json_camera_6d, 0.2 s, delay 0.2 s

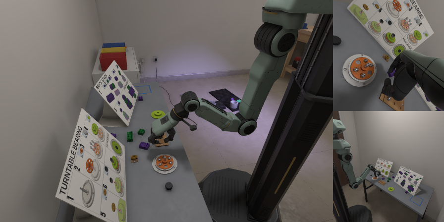R -25 153 924, -4 71 70, -97 13 -20, 10, tips 22 36 129, 24 77 131, 8 52 89, -13 48 80. Base. Camera 716, 0 -83 -56
{"arm": {"position": [-0.025, 0.153, 0.924], "rotation": [0.234, 0.693, -0.681, -0.971, 0.134, -0.197], "gripper": 0.010, "thumb": [0.022, 0.036, 0.129], "index": [0.024, 0.077, 0.131], "middle": [0.008, 0.052, 0.089], "ring": [-0.013, 0.048, 0.080]}, "base": [0.000, 0.000, 0.000]}

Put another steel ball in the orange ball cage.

{"arm": {"position": [-0.021, 0.130, 0.959], "rotation": [0.491, 0.566, -0.662, -0.870, 0.278, -0.408], "gripper": 0.010, "thumb": [0.022, 0.036, 0.129], "index": [0.024, 0.077, 0.130], "middle": [0.008, 0.052, 0.089], "ring": [-0.013, 0.048, 0.080]}, "base": [0.000, 0.000, 0.000]}
